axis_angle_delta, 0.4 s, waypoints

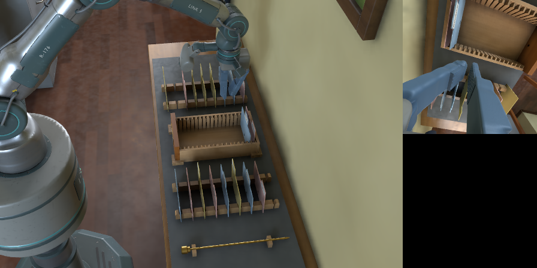R 646 67 141, -1 0 -100, -99 13 1, 8. Base. Camera 305 -898 1041, 18 66 -73, 97 -26 1

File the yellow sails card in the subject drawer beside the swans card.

position: -3.3 15.5 -0.8; rotation: 0.78 0.61 0.10 0.3; gripper: 0.9
